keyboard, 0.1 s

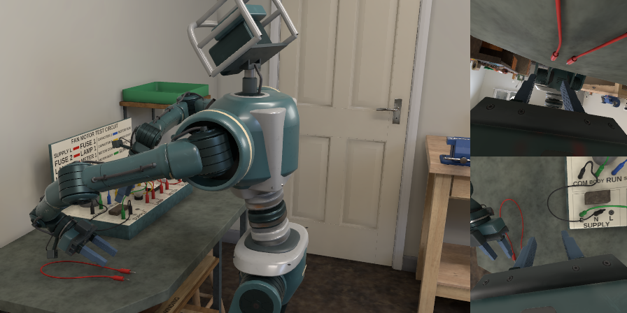R -332 520 1412, -41 91 7, 18 0 98, 50. L -340 630 1226, 84 50 -20, 23 0 97, 50. Base. Camera 701, 0 27 96, 100 -1 0

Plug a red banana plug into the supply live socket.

L> d2 f3 w1 x28
